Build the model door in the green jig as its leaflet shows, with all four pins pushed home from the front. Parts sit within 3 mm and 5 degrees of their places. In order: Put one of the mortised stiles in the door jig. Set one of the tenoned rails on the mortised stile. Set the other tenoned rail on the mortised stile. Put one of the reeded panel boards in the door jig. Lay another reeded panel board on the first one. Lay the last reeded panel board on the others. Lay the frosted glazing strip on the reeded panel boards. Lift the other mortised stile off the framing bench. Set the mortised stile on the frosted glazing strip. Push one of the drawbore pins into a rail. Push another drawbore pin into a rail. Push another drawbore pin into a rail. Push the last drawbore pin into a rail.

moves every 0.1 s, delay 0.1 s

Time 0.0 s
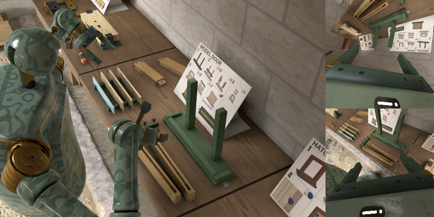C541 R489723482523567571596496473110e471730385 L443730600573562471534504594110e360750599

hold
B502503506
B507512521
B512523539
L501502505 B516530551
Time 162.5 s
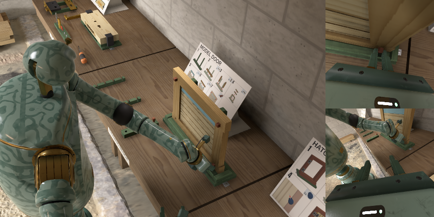C541 R509772445494534594600500506054e445753368 L552822529556578528545500411013e461767554

L501500501
hold
L501500501500500499519
hold
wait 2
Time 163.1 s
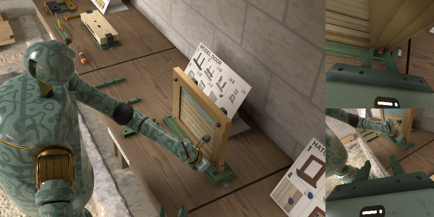C541 R509772445494534594600500506054e445753368 L552822529557577528545499411032e461767554

L498498499
L492496496500500501500
L485494493
L481492491e492510509
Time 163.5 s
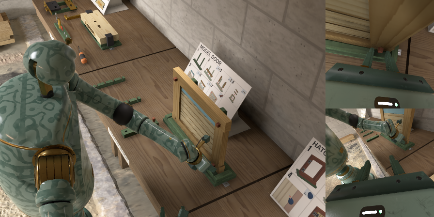C541 R509772445494534594600500506054e445753368 L551821528557577528545499411032e461767554

L479492493
L477493504498499500500
L475493517495497499500
L473494530488494497500
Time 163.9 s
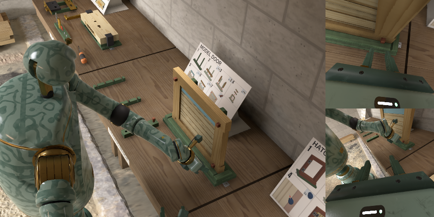C541 R509772445494534594600500506054e445753368 L542818527556578527546498411032e456773560

L471495538481490496500e466518548
L473496539475488497500
L475497537472486497500
L477497535471485499500
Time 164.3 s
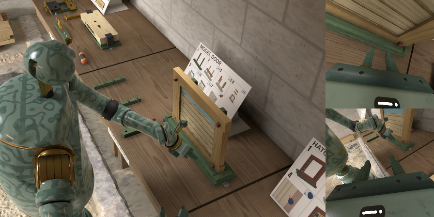C541 R509772445494534594600500506054e445753368 L531815541557581514556475421032e443780577

L477497534471485500500
L477497534471485502500
L477497535471485503500e465496532
L478497535471485505500e467492531
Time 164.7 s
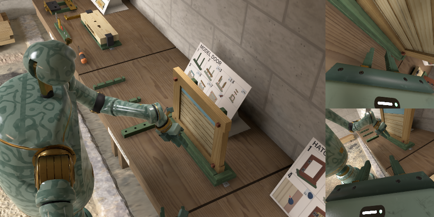C541 R509772445494534594600500506054e445753368 L522814555556582493570448451032e427783592

L478497534471485507500
L477497534472485508500
L478497534473485509500
L478497535473486511500
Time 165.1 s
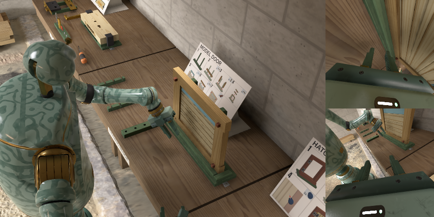C541 R509772445494534594600500506054e445753368 L512813570552580471582443491032e414779603

L478497535473487513500
L477497535473488514500
L476497535474488515500
L476497537475489516500e492486513
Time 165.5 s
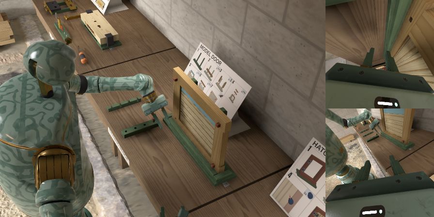C541 R509772445494534594600500506054e445753368 L503812584546574451589463527032e405773612

L475498539477490517500e496487511
L476500538483493513500
L479502535489495509500
L485504524495498505500
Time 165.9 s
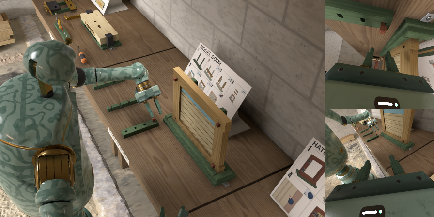C541 R509772445494534594600500506054e445753368 L493812601539565435588494547032e403767617

L492505512498500502500
L497504504
L499503501
hold
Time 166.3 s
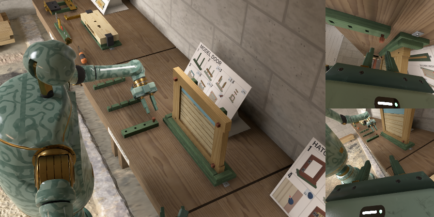C541 R509772445494534594600500506054e445753368 L489813607538563432587501549032e403766618

L500501500
hold
hold
hold
L500505498
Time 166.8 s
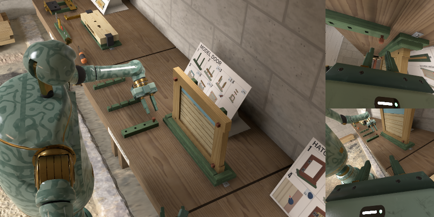C541 R509772445494534594600500506054e445753368 L489814608537563432587501549032e403766618

L502511496
L503516494
L504517493500501500500
L503515494
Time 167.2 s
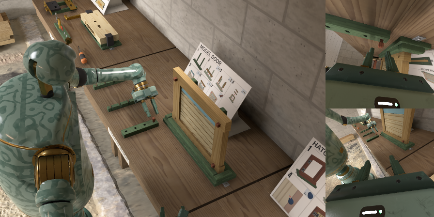C541 R509772445494534594600500506054e445753368 L490819606537563432588501548032e404768616

L502510496501500500468
hold
L500501499
hold
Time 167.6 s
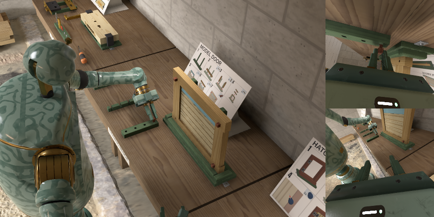C541 R509772445494534594600500506054e445753368 L491823604537564432588500548013e406770615

hold
L500499500
L500497500
L500491500
L499485500
L499479500
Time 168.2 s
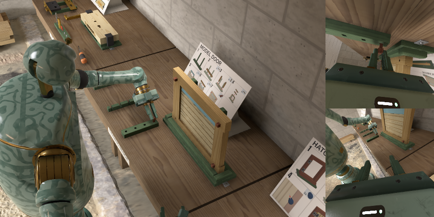C541 R509772445494534594600500506054e445753368 L491821604537564432588500548013e405769615

L500477500501501499500
L503481497507504494500
L506488494514507488500e489501500
L507495493520509484500e488506496
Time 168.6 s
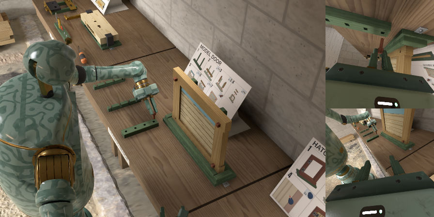C541 R509772445494534594600500506054e445753368 L491813604538565434589495546013e403766618

L507500494524511483500
L506503495526512484500
L506504495526512485500
L507504496527513486500
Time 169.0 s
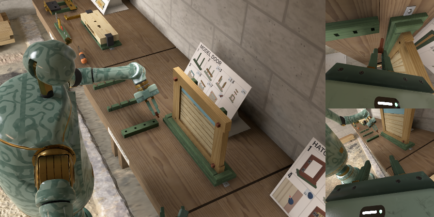C541 R509772445494534594600500506054e445753368 L494812602545574451589462525013e398768616

L507505496527514487500
L506505496528514489500e497510492
L506505496528514491500e499510492
L506505497529514493500e502508493
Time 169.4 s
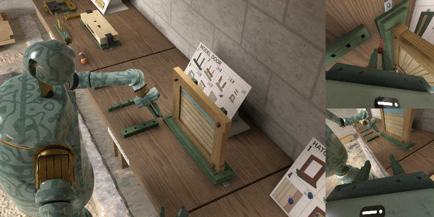C541 R509772445494534594600500506054e445753368 L497814600553580472581443489013e396771614

L506506497529515495500e503507493
L506505498529515496500
L506505498529515498500
L506505498530514499500
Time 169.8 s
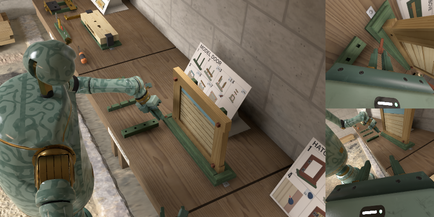C541 R509772445494534594600500506054e445753368 L500817599556582494569449449013e397774611

L506506499530514501500
L507506500529514503500
L508507501527513504500
L507507501521510503500
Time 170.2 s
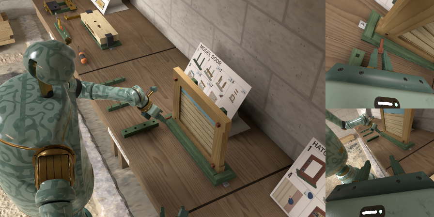C541 R509772445494534594600500506054e445753368 L502819598557580517555478419013e402777608

L506506501513506502500
L504504501
L502502501502501501500
hold
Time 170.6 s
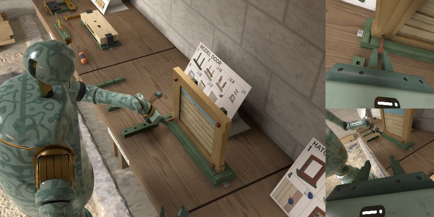C541 R509772445494534594600500506054e445753368 L505822598557577528547498412013e405779606

L500500500500500500500
L500500500
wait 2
L502499501
L504499502
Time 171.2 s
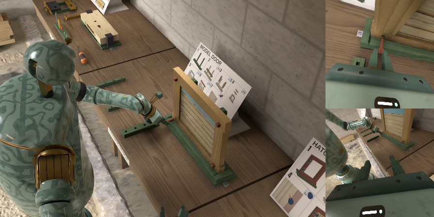C541 R509772445494534594600500506054e445753368 L506822598557577529546499411013e406779605

L505499503
L505499503
L505499502
L504500502
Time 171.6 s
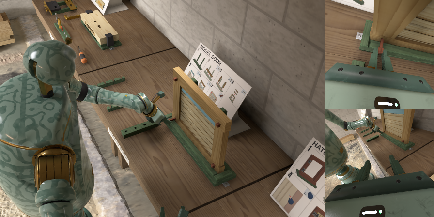C541 R509772445494534594600500506054e445753368 L508822600557577529546499411013e407779605

hold
hold
hold
L504500502
L508499504
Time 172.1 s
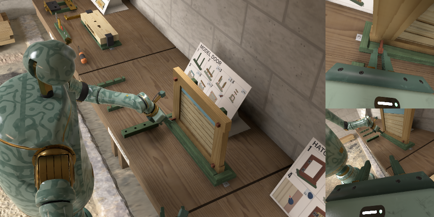C541 R509772445494534594600500506054e445753368 L509822600557577529546499411013e408779605

L510500505
L509500505
L508500504
L506500503
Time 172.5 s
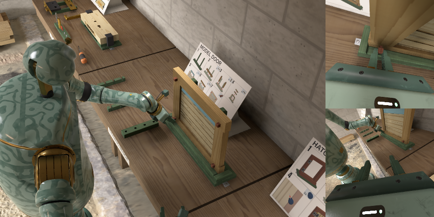C541 R509772445494534594600500506054e445753368 L513822602556577529546499411013e411779605

L504500502
hold
hold
L501500501500500500519
hold
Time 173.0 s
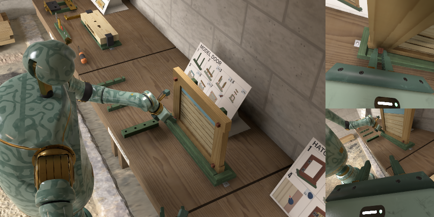C541 R509772445494534594600500506054e445753368 L514822603557577529546499411013e413779605

hold
hold
L495498498
L489495494
